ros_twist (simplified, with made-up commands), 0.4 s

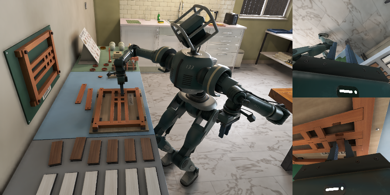R 347 -320 43, 5 20 -98, -52 -83 -20, 21. L 259 419 131, 0 0 -100, 100 -5 0, 28. Base. Camera 996 711 712, -56 -66 -50, -78 63 5

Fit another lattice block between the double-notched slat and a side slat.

right_twist: {linear: {x: -0.005, y: -0.008, z: -0.014}, angular: {x: -0.10, y: -0.10, z: -0.02}}
right_gripper: {position: 0.012}
left_twist: {linear: {x: 0.000, y: 0.000, z: 0.000}, angular: {x: 0.00, y: 0.00, z: 0.00}}
left_gripper: {position: 0.028}
cmd_vel: {linear: {x: 0.000, y: 0.000}, angular: {z: 0.000}}
